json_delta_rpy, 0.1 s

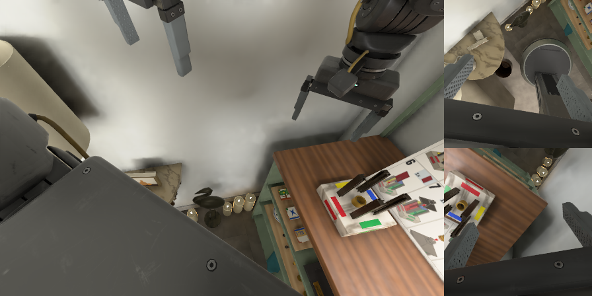R 463 -3 296, 0 0 -100, 0 100 0, 110. L 304 270 443, 15 7 -99, -13 -99 -9, 110. Base. Head 32 52. Camera 121 39 564, 51 32 -80, 53 -85 0

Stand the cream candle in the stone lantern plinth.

{"right": {"position": {"x": -0.3, "y": -0.7, "z": -0.5}}, "left": {"position": {"x": 0.2, "y": -0.9, "z": 0.3}}, "base": {"forward": -0.1, "left": 0.0, "turn_left": -1.9}}
